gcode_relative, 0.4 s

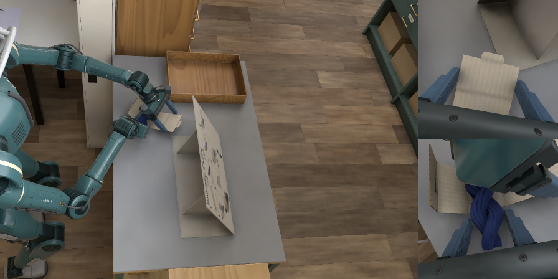R 525 110 23, 37 51 -78, 81 -58 1, 53. L 642 112 42, 56 -40 -72, -58 -81 0, 89. Base. Camera 291 -816 1448, 29 48 -83, 95 -24 19

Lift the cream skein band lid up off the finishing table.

T1 G91 G1 X0.0 Y0.0 Z0.0 A0.0 B0.0 C0.0 S43.4
T2 G91 G1 X-8.4 Y7.7 Z12.9 A-6.7 B-8.8 C0.2 S84.7
